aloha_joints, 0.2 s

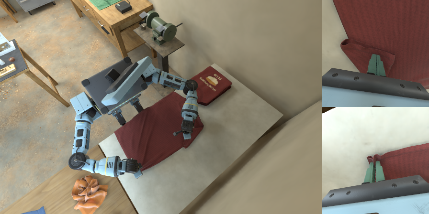R joints 117 37 -95 92 -94 82 -31, 553 -196 15, 0 0 -100, -100 5 0, 5. L joints 106 41 -78 93 79 -92 -68, 555 233 22, 0 0 -100, -88 47 0, 0. Torso joints 357. Base. Camera 812 -76 1215, -42 23 -88, 58 81 -7
[1.842, 0.721, -1.362, 1.616, 1.377, -1.609, -1.188, 0.00, 2.038, 0.648, -1.665, 1.611, -1.635, 1.439, -0.548, 0.04, 0.357, 0.000, 0.000, 0.000]

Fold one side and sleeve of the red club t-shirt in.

[1.841, 0.721, -1.362, 1.616, 1.377, -1.609, -1.188, 0.00, 2.037, 0.648, -1.665, 1.610, -1.636, 1.438, -0.549, 0.06, 0.357, 0.000, 0.000, 0.000]
